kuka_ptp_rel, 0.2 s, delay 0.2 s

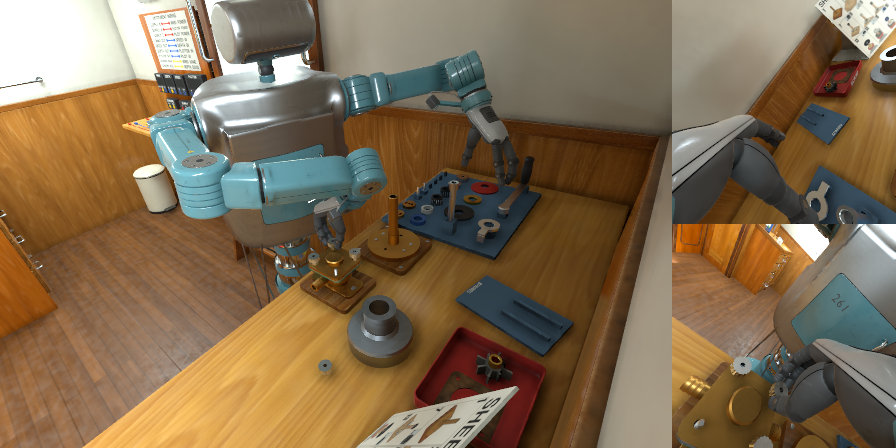R joints 96 1 -95 81 -59 100 67, 356 8 939, 1 0 -100, -96 -26 -1, 15, tips 14 31 124, 24 61 125, 6 62 124. L joints 121 86 -98 128 75 -73 45, 445 357 1051, 0 0 -100, -100 0 0, 96, tips 15 12 123, 24 -106 124, 6 -106 125. Torso joints 278. Base. Camera 959 -231 1397, -78 33 -54, 44 89 -9

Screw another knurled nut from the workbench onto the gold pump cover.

R: PTP_REL {A1 -0.08, A2 3.27, A3 0.01, A4 3.21, A5 -0.31, A6 -5.90, A7 8.06}
R: GRIP(3.1)
R: SET_thumb({thumb_x -3.3, thumb_y -23.3, thumb_z 9.0})
R: SET_index({index_x 1.9, index_y 10.8, index_z 3.9})
R: SET_middle({middle_x 0.0, middle_y 10.0, middle_z 4.0})
L: PTP_REL {A1 -0.04, A2 -0.01, A3 -0.03, A4 -0.10, A5 0.00, A6 0.07, A7 -0.07}
